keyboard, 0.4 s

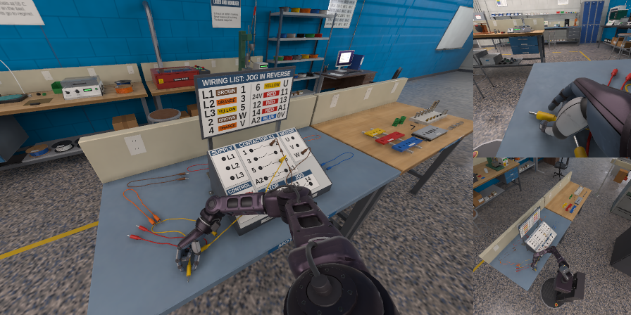R -151 596 250, 6 73 -68, -99 -5 -14, 10, tips 13 24 104, 13 57 105, 5 36 62, -8 34 55, -18 33 50. Base. Head -43 35. Camera 610, 0 58 82, 100 0 0

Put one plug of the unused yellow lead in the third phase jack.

> f7 x1 thumb 0 -2 1 index 0 1 1 ring 0 0 2
